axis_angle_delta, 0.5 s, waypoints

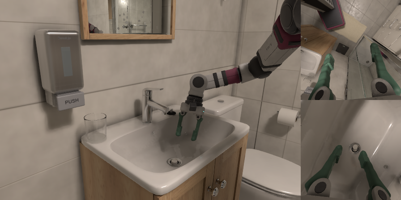R 315 -404 840, 22 25 -94, 87 -50 7, 48. L 270 287 1177, 0 0 -100, 0 100 0, 100. Camera 456 365 1208, 0 -96 -28, -100 0 0

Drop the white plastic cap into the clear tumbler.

right position: 3.3 -1.5 -8.1; rotation: -0.01 0.25 -0.97 23.4
left position: 0.0 0.0 0.0
